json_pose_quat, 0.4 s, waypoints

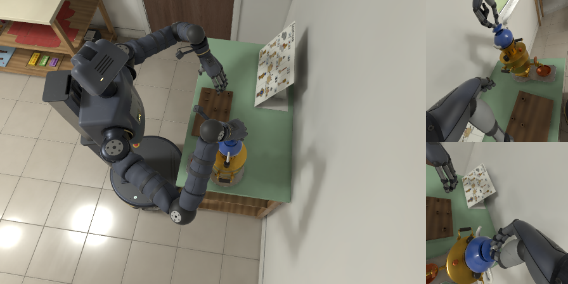R 501 -207 401, 0 0 -100, 86 51 0, 5, tips 16 35 124, 23 54 125, 6 55 125, -10 43 56, -22 41 51. L 451 100 328, 0 0 -100, -58 81 0, 96, tips 15 18 119, 21 -111 120, 4 -113 122, -13 -113 118, -28 -110 98. Base. Camera 375 -622 1313, 5 40 -92, 99 -10 1
{"right": {"position": [0.501, -0.207, 0.401], "rotation": [0.002, 0.495, 0.869, 0.000], "gripper": 0.005, "thumb": [0.016, 0.035, 0.124], "index": [0.023, 0.054, 0.125], "middle": [0.006, 0.055, 0.125], "ring": [-0.010, 0.043, 0.056], "little": [-0.022, 0.041, 0.051]}, "left": {"position": [0.451, 0.100, 0.328], "rotation": [0.000, -0.307, 0.952, 0.001], "gripper": 0.096, "thumb": [0.015, 0.018, 0.119], "index": [0.021, -0.111, 0.120], "middle": [0.004, -0.113, 0.122], "ring": [-0.013, -0.113, 0.118], "little": [-0.028, -0.110, 0.098]}, "base": [0.000, 0.000, 0.000]}

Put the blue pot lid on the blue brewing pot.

{"right": {"position": [0.501, -0.206, 0.398], "rotation": [0.009, 0.494, 0.869, 0.007], "gripper": 0.000, "thumb": [0.016, 0.045, 0.120], "index": [0.022, 0.049, 0.123], "middle": [0.006, 0.050, 0.122], "ring": [-0.010, 0.042, 0.056], "little": [-0.021, 0.041, 0.052]}, "left": {"position": [0.450, 0.100, 0.328], "rotation": [0.000, -0.307, 0.952, 0.002], "index": [0.021, -0.112, 0.120], "ring": [-0.013, -0.113, 0.119]}}
